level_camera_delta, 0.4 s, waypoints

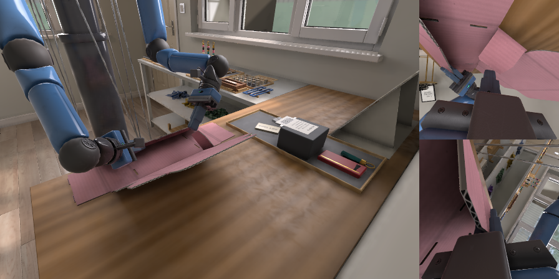R -226 364 548, 23 46 86, -42 -75 51, 7. L -50 302 571, -35 65 -67, 74 -25 -63, 0. Base. Camera 1158, 0 53 85, 100 0 0

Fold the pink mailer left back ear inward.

R493495511476499479493 L468478563498537475501 B500500500
